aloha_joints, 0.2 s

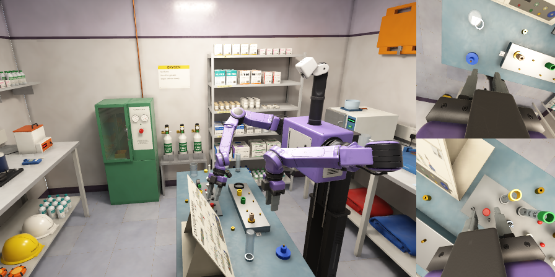R joints 106 28 51 97 -84 -41 45, 567 -73 73, 34 27 -90, 62 -79 0, 39. L joints 147 62 35 127 -45 -89 76, 401 260 212, 0 -1 -100, 0 -100 1, 36. Torso joints 827. Base. Camera 850 1047 792, -22 -92 -32, -97 23 -1
[2.574, 1.085, 0.603, 2.218, -0.790, -1.557, 1.334, 0.38, 1.842, 0.491, 0.886, 1.693, -1.471, -0.708, 0.780, 0.41, 0.827, 0.000, 0.000, 0.000]

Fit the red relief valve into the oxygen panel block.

[2.577, 1.084, 0.600, 2.219, -0.788, -1.562, 1.337, 0.38, 1.844, 0.492, 0.884, 1.699, -1.486, -0.703, 0.790, 0.41, 0.827, 0.000, 0.000, 0.001]
